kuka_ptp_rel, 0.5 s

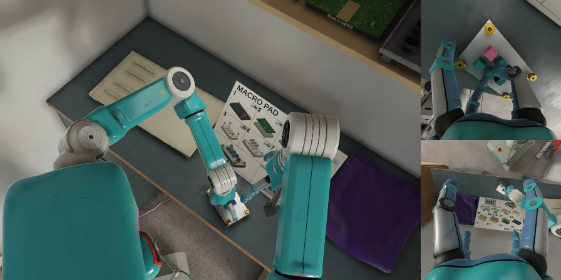R joints 122 17 -60 52 109 -115 -21, 419 35 559, 0 0 -100, -1 100 0, 126, tips 0 -73 123, 72 0 123, 0 72 123, -72 0 123. L joints 62 50 -90 109 -121 67 95, 390 213 44, 10 3 -99, 96 26 10, 10, tips 0 12 123, 76 0 122, 0 -11 123, -78 0 121. Torso joints 476. Base. Camera 194 -184 1245, 15 46 -88, 97 -25 4

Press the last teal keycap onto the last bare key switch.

R: PTP_REL {A1 0.00, A2 -0.02, A3 -0.01, A4 -0.06, A5 -0.01, A6 -0.01, A7 -0.05}
L: GRIP(16.5)
L: SET_thumb({thumb_x 0.0, thumb_y 13.8, thumb_z 6.3})
L: SET_middle({middle_x 0.0, middle_y -18.8, middle_z 8.9})
